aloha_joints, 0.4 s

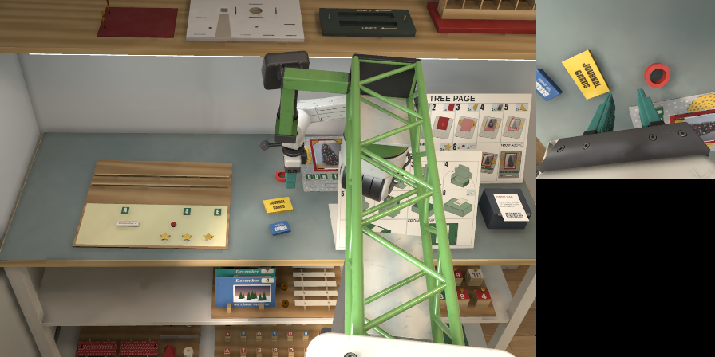R joints 22 83 -117 92 -99 64 -24, 737 181 856, -1 0 -100, 99 13 -1, 40. Torso joints 495. Base. Camera -689 161 2225, 72 5 -69, 10 -99 3
[0.385, 1.443, -2.041, 1.600, -1.723, 1.112, -0.422, 0.43, 0.495, 0.000, 0.000, 0.000]

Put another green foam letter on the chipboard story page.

[0.115, 1.400, -1.992, 1.582, -1.756, 1.161, -0.144, 0.43, 0.495, 0.000, 0.000, 0.000]
